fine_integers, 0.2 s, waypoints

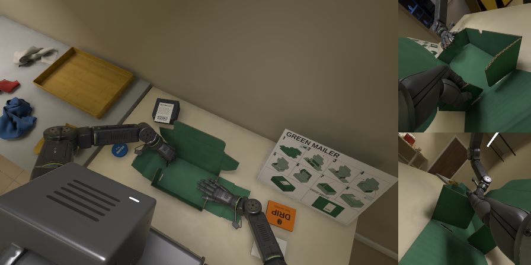R 349 -62 35, 1 53 -85, 3 85 53, 24, tips 46 88 61, 23 121 81, 4 129 86, -15 122 82, -33 103 71. L 396 182 53, 1 0 -100, 1 100 0, 0, tips 13 -33 104, 18 -43 105, 3 -43 105, -11 -42 101, -23 -40 91. Base. Camera 141 -112 1036, 41 22 -89, 48 -88 1
34860,-6249,3460,-537,-30162,-8673,2411,4646,8800,6140,2253,12052,8149,375,12890,8555,-1465,12198,8152,-3335,10322,7090,39643,18189,5251,122,31338,33,0,1321,-3317,10351,1778,-4327,10538,261,-4266,10500,-1055,-4176,10114,-2321,-3982,9125,0,0,0

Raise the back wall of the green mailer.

36551,-5749,2461,-696,-29814,-8526,2512,4579,8679,6336,2239,11978,8164,368,12891,8555,-1462,12146,8183,-3334,10321,7192,39574,18179,5036,130,31391,30,0,1625,-5644,9237,1558,-2369,9466,317,-3879,10330,-1038,-4079,10076,-2463,-3888,9144,-5,-2,1
